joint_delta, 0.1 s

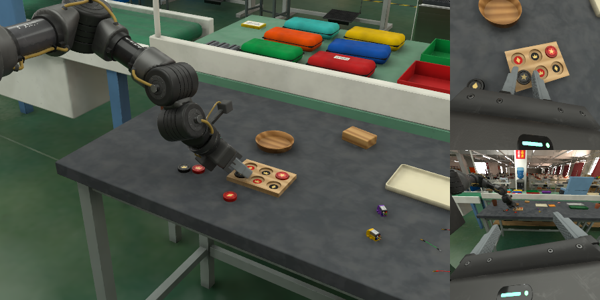R joints 56 40 -37 123 -44 17 -113, 452 -46 323, -1 100 -7, 97 3 24, 110. L joints 95 104 -118 109 -46 -47 -34, 316 754 27, 30 61 -73, 90 -44 0, 29. Torso joints 694. Camera 821 -104 641, -47 73 -50, 84 54 0

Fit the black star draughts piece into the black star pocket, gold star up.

L500500500500500500500515
